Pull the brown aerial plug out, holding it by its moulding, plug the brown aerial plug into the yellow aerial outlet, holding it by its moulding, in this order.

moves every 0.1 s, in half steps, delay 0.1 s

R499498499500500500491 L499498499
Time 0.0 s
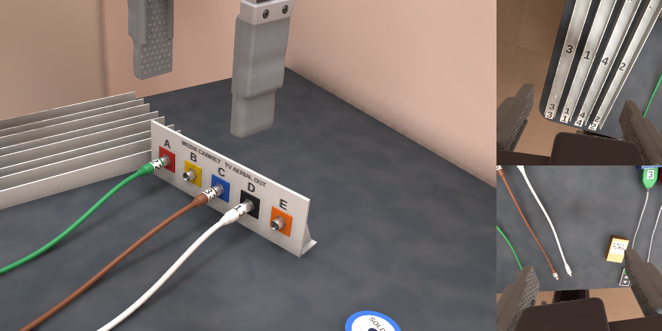C532 R494550341500600499568500427094e452458297 L429556426500600500568500427094e392465378

R496510510503500497500
R492526527508498494483
R487548548513496488500
R486564565517494483482
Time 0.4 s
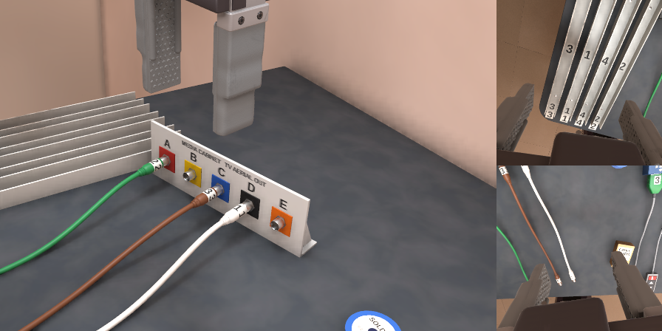C532 R493554345503600503569500427068e452459299 L429555426500600500568500427094e392465378

R483574576520492480500
R484576579523492480483
R484576579523494480500
R488576577524494479493
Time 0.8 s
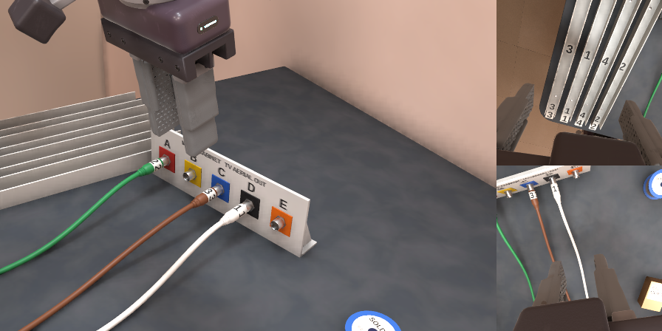C532 R490570361515597516572500431033e452465307 L429556426500600500568500427094e392465378

R489576579524494479500
R488576577523492480500
R491570567522492482500
R497560551519494485500
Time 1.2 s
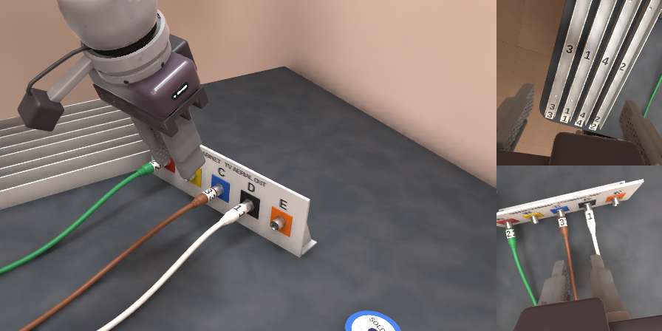C532 R488586377527591531576500435026e450479318 L429556427500600500568500427094e392465378

R499536531514496491500
R501514511507498495500
hold
hold
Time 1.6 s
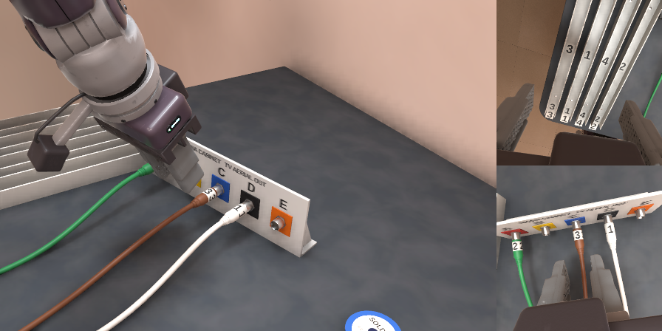C532 R487593383532587538577500436026e448492318 L429555426500600500568500427094e392465378

hold
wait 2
R500496497
hold
hold
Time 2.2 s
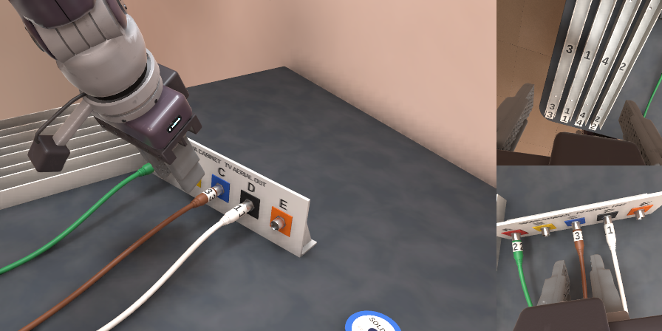C532 R488593383532587538577500436026e448492318 L429556427500600500568500427094e392465378

R500502497
R503514503
R509530511
R517548517
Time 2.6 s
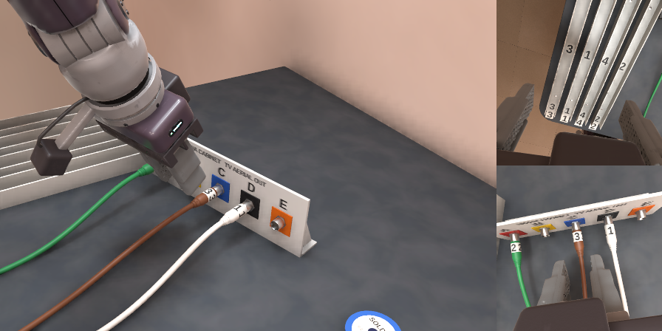C532 R488595384532587538577500436026e448493318 L429555426500600500568500427094e392465378

R521556521
R518550519
R514534515
R509520508
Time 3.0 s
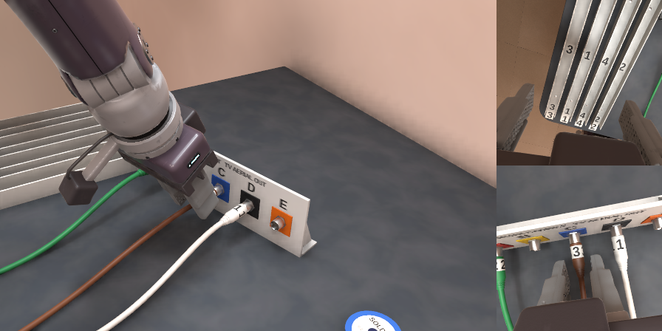C532 R492606388532587538577500436026e452503324 L429556427500600500568500427094e392465378

R504510504
hold
hold
hold
R500498497500500500474
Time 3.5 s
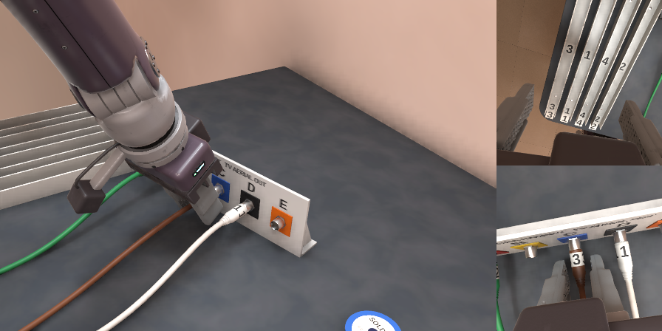C532 R493608389532587538577500436026e453507325 L429556426500600500568500427094e392465378

hold
hold
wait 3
R497498495
R492498491
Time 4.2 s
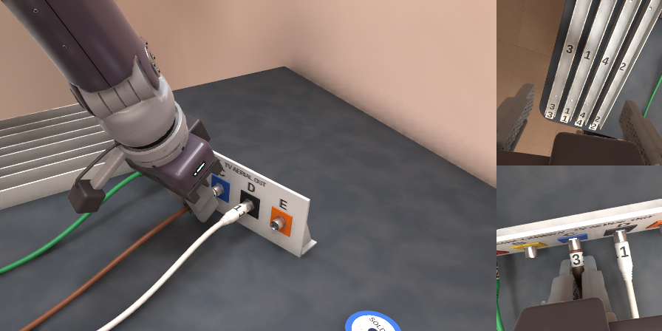C532 R493608389532587538577500436012e453507325 L429556427500600500568500427094e392465378

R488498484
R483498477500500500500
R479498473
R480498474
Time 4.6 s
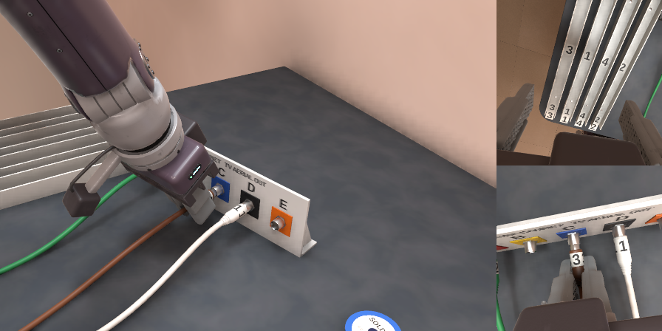C532 R491608387532586539577500436012e451507323 L429556427500600500568500427094e392465378

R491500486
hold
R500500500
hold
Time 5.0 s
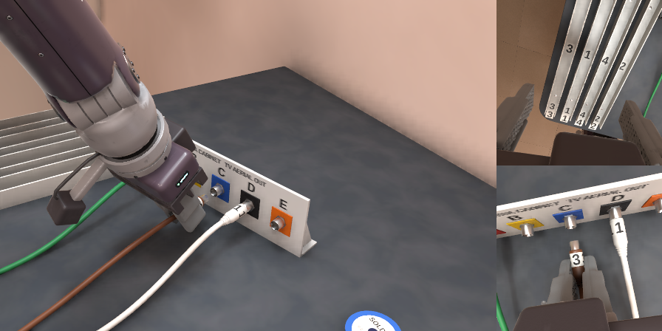C532 R490609385532587538577500436013e450507321 L429556426500600500568500427094e392465378

hold
hold
hold
hold
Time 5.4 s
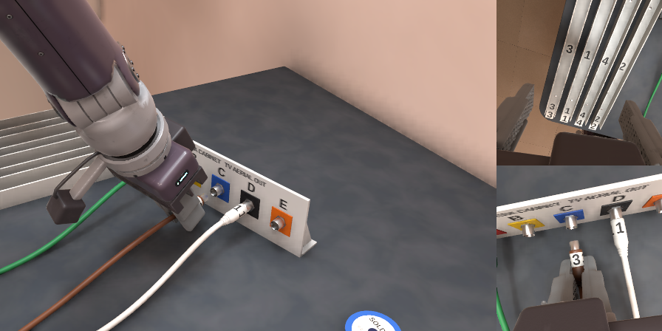C532 R489608385532587538577500436012e450506321 L429556427500600500568500427094e392465378

hold
R489496504
R478496513
R469498523
R465500530
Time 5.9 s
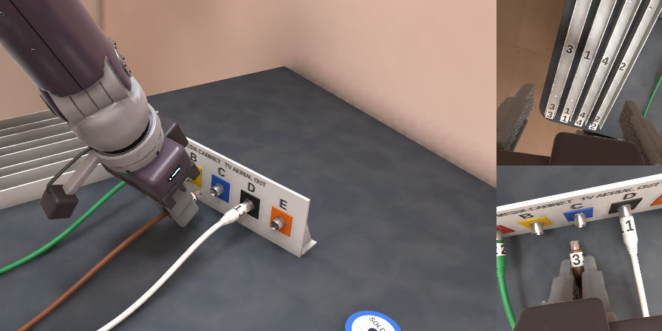C532 R487608387532587538577500436012e449507321 L429555426500600500568500427094e392465378

R472498529
R480498522
R492498515
R503498508
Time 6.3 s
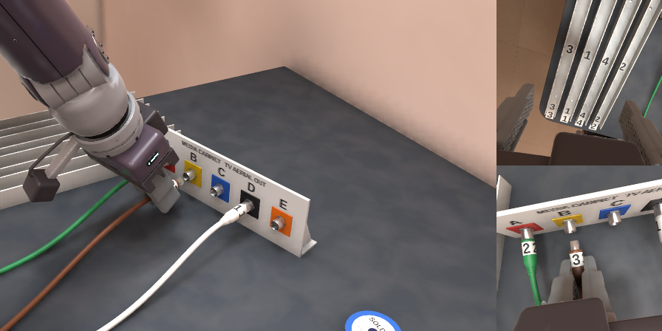C532 R481608393532587538577500436012e445508325 L429556427500600500568500427094e392465378

hold
hold
hold
R500498500
R503498503
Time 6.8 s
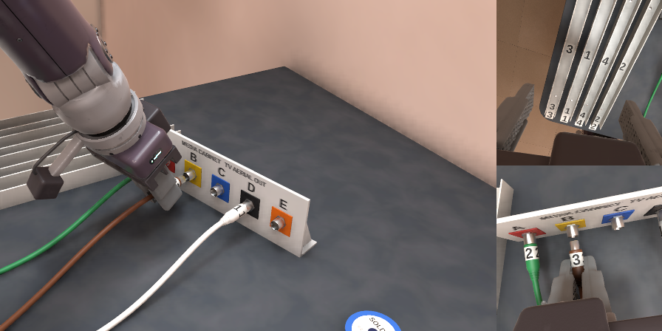C532 R482608394532587538577500436012e446509326 L429556427500600500568500427094e392465378

R506498502
R506498502
R506496505
R507498507
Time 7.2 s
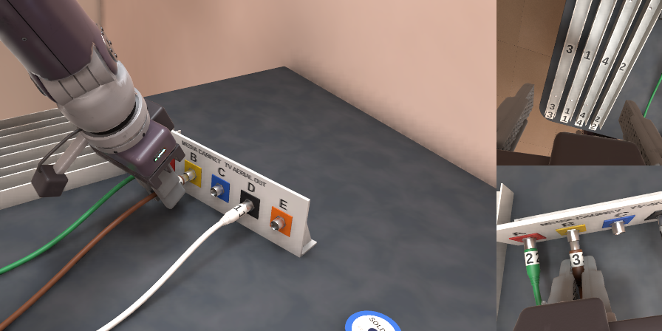C532 R483608395532587538577500436012e446509327 L429556427500600500568500427094e392465378

R509498511
R511498512
R512498513
R514498515
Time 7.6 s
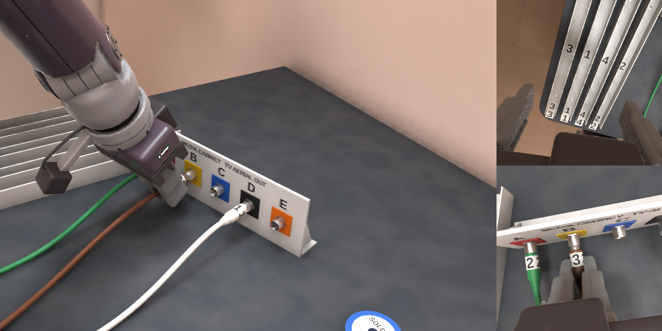C532 R484608396532587538577500436012e447509328 L429555426500600500568500427094e392465379

R512498513
hold
R506498505
R501498501
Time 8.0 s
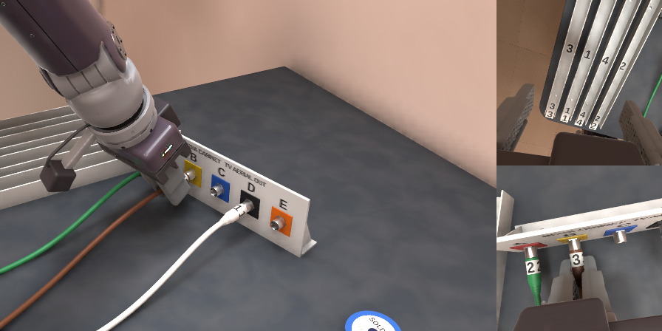C532 R484608396532587538577500436012e448509329 L429555426500600500568500427094e392465379

R500498500
R498498496
hold
hold
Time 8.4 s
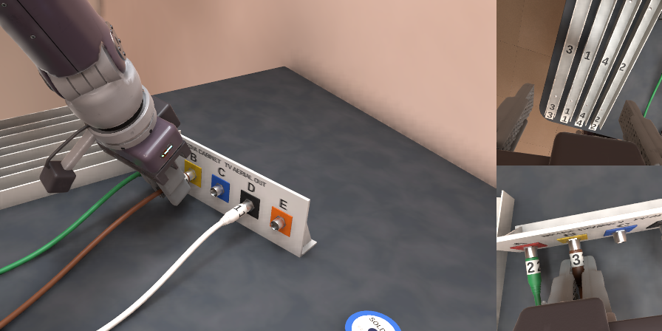C532 R484608396532587538577500436012e447509328 L429556427500600500568500427094e392465379

hold
hold
R498498496500500500515
hold
hold
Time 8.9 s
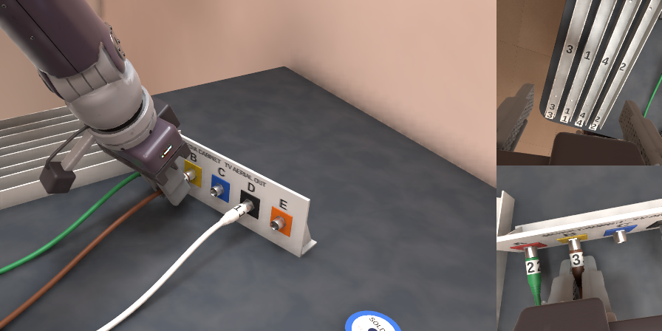C532 R484608396532587538577500436020e447509328 L429556427500600500568500427094e392465378

R499496499
R497490497
R492478491
R486462482
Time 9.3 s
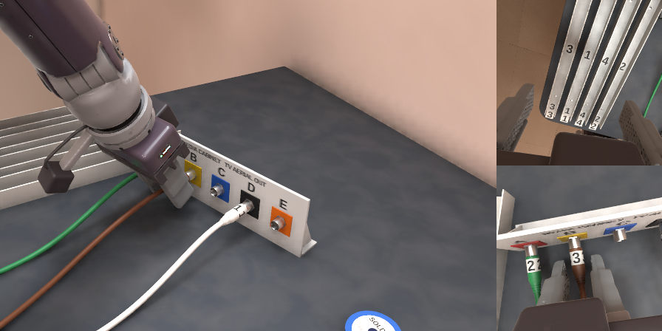C532 R484608396532587538577500436027e447509328 L429556427500600500568500427094e392465378

R480444474
R478432470
R478428470
R480436474
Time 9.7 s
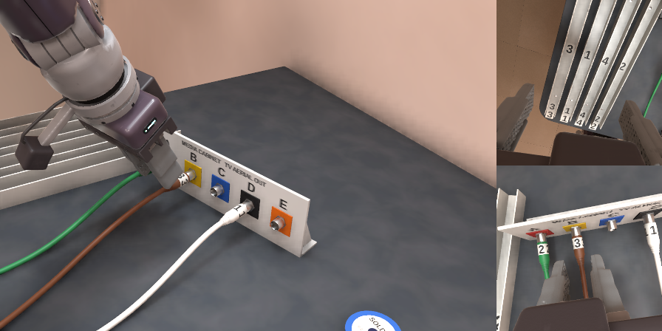C532 R481597392532586539577500436027e444499323 L429556427500600500568500427094e392465378

R485448481
R491468486
R495484493
hold
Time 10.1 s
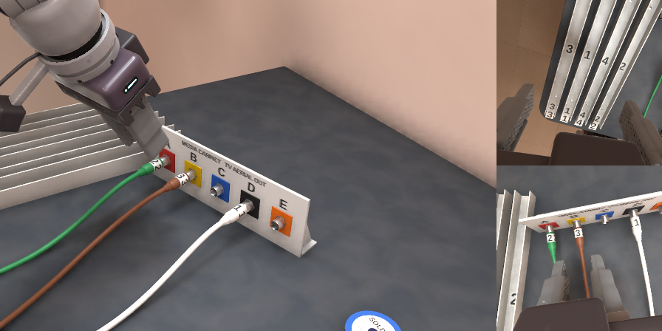C532 R478586388532586539577500436027e441489318 L429556426500600500568500427094e392465379

hold
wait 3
R501500499
hold
hold
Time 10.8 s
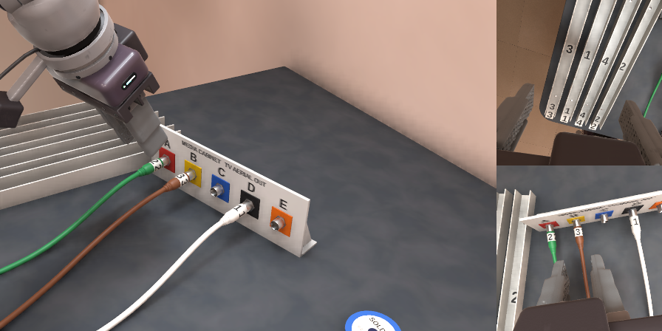C532 R477586388532587538577500436027e441488318 L429556426500600500568500427094e392465378

hold
hold
hold
hold
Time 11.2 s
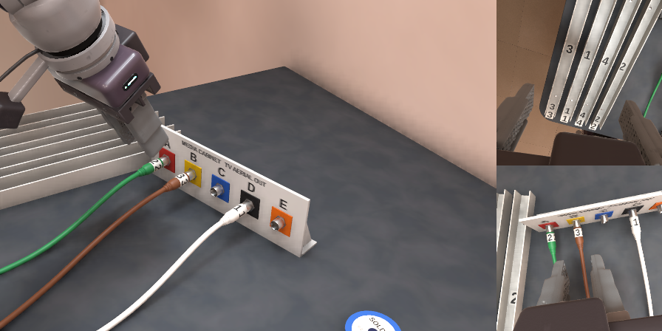C532 R478586388532587538577500436027e441488318 L429556427500600500568500427094e392465378

hold
hold
hold
hold
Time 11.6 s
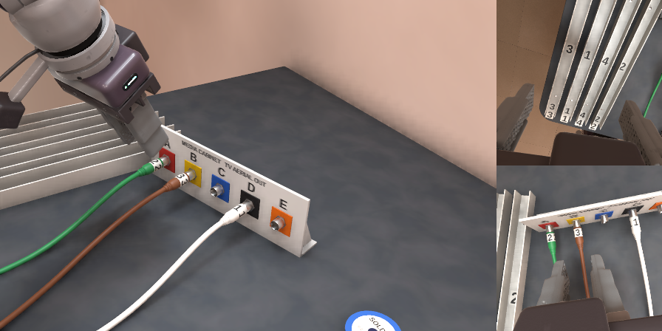C532 R478586388532587538577500436027e441488318 L429556427500600500568500427094e392465378

done
